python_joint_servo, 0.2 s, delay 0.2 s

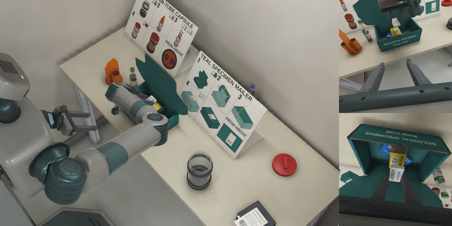R joints 64 -5 -109 74 27 -72 -78, 647 140 910, 62 0 -79, 0 100 0, 37. L joints -34 19 -13 132 -5 -46 16, 379 212 915, 75 -14 -64, -18 -98 0, 68. Torso joints 929. Base. Camera -74 -898 2697, 35 43 -83, 76 -64 -1
right.servo_j([1.111, -0.089, -1.898, 1.299, 0.470, -1.262, -1.358])
right.gripper.move(0.037)
left.servo_j([-0.596, 0.325, -0.229, 2.307, -0.087, -0.797, 0.281])
left.gripper.move(0.068)
torso.move(0.929)
base.move(0.000, 0.000, 0.000)

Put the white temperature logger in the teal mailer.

right.servo_j([1.099, -0.099, -1.901, 1.243, 0.467, -1.222, -1.374])
right.gripper.move(0.027)
left.servo_j([-0.596, 0.324, -0.230, 2.308, -0.088, -0.798, 0.281])
